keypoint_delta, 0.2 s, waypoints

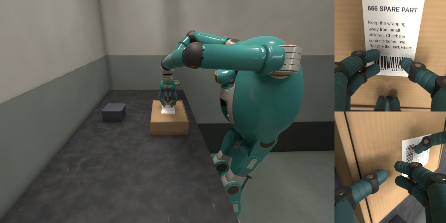R 6 396 1042, 0 71 -70, 2 -70 -71, 9, tips 0 -12 144, 12 14 147, -12 14 146. L 7 391 956, 1 100 0, -100 1 0, 28, tips 0 23 146, 12 -22 147, -12 -22 146. Base. Camera 495, 0 42 91, 100 -1 0

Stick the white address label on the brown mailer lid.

R500504500500507507500491491t500489504i500500500m500500500 L499511510504500502495500502t500500500i500500500m500500500 B500500500
